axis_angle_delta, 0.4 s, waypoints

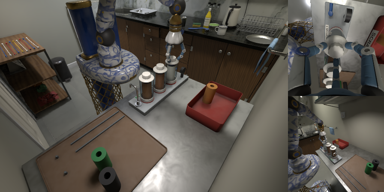R 412 190 201, 0 0 -100, 93 -38 0, 54, tips 0 -35 147, 31 18 147, -30 18 146. Base. Camera 818 -453 582, -53 52 -67, 73 69 -4

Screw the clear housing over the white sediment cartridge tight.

position: 0.0 0.0 -0.1; rotation: 0.00 -0.01 1.00 48.2; gripper: 5.5; thumb: 0.0 -0.1 0.0; index: 0.0 0.0 0.0; middle: 0.0 0.0 -0.1
base: 0.0 0.0 0.0
